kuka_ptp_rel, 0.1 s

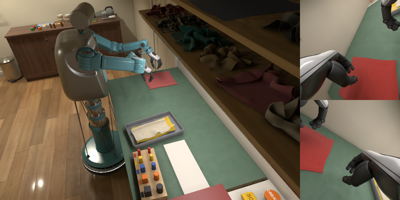R joints 81 9 -104 99 42 -96 122, 451 -21 137, 0 0 -100, 90 -44 0, 20, tips 15 29 125, 21 64 125, 4 64 125. L joints 46 24 -38 82 47 -66 -8, 574 147 138, 0 0 -100, -79 62 -1, 20, tips 15 -29 124, 22 -64 126, 4 -65 125. Torso joints 366. Base. Camera 124 -1437 1033, 18 78 -60, 96 -27 -6

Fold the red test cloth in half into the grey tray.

R: PTP_REL {A1 0.01, A2 -0.02, A3 0.00, A4 0.15, A5 -0.01, A6 -0.14, A7 0.11}
R: GRIP(20.7)
L: PTP_REL {A1 -0.10, A2 0.11, A3 0.03, A4 0.28, A5 -0.02, A6 -0.05, A7 0.11}
L: GRIP(20.1)
SET_base({forward -1.3, left 5.1, turn_left 2.05})
